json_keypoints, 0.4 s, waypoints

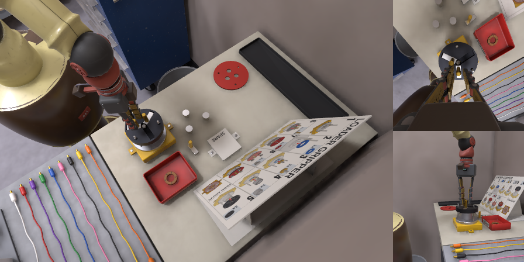R 505 1 150, 0 0 -100, 53 -85 0, 24. Base. Camera 851 -189 784, -23 35 -91, 89 45 -5
{"arm": {"points": [504.7, 1.2, 270.1, 493.4, 19.9, 150.0, 516.8, -17.9, 150.2]}, "base": [0.0, 0.0, 0.000]}

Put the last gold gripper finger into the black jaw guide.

{"arm": {"points": [513.1, 6.1, 310.1, 499.7, 22.6, 189.9, 528.3, -11.5, 190.3]}, "base": [0.1, 0.4, 0.000]}
